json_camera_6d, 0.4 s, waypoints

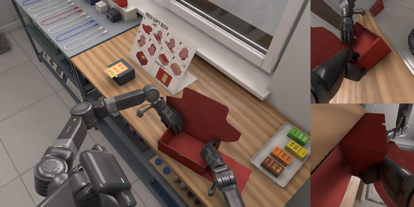R 266 214 1204, 47 -17 86, -80 -50 34, 0, tips 15 37 123, 21 48 125, 5 49 124, -12 48 122, -27 50 109. L 76 125 1277, 14 57 81, -75 -47 46, 14, tips 16 -40 121, 21 -70 125, 4 -69 125, -13 -66 121, -27 -68 109. Base. Camera 1115, -1 -63 -78
{"right": {"position": [0.266, 0.214, 1.204], "rotation": [-0.372, 0.849, 0.375, -0.798, -0.499, 0.338], "gripper": 0.000, "thumb": [0.015, 0.037, 0.123], "index": [0.021, 0.048, 0.125], "middle": [0.005, 0.049, 0.124], "ring": [-0.012, 0.048, 0.122], "little": [-0.027, 0.050, 0.109]}, "left": {"position": [0.076, 0.125, 1.277], "rotation": [-0.644, 0.672, -0.365, -0.753, -0.472, 0.459], "gripper": 0.014, "thumb": [0.016, -0.040, 0.121], "index": [0.021, -0.070, 0.125], "middle": [0.004, -0.069, 0.125], "ring": [-0.013, -0.066, 0.121], "little": [-0.027, -0.068, 0.109]}, "base": [0.000, 0.000, 0.000]}

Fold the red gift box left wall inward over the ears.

{"right": {"position": [0.266, 0.216, 1.206], "rotation": [-0.381, 0.848, 0.368, -0.795, -0.504, 0.337], "gripper": 0.000, "thumb": [0.019, 0.068, 0.108], "index": [0.018, 0.027, 0.113], "middle": [0.005, 0.046, 0.122], "ring": [-0.011, 0.044, 0.120], "little": [-0.024, 0.047, 0.108]}, "left": {"position": [0.075, 0.124, 1.277], "rotation": [-0.638, 0.677, -0.366, -0.748, -0.433, 0.504], "gripper": 0.000, "thumb": [0.019, -0.063, 0.110], "index": [0.020, -0.050, 0.120], "middle": [0.004, -0.057, 0.122], "ring": [-0.012, -0.061, 0.120], "little": [-0.027, -0.063, 0.109]}, "base": [0.000, 0.000, 0.000]}
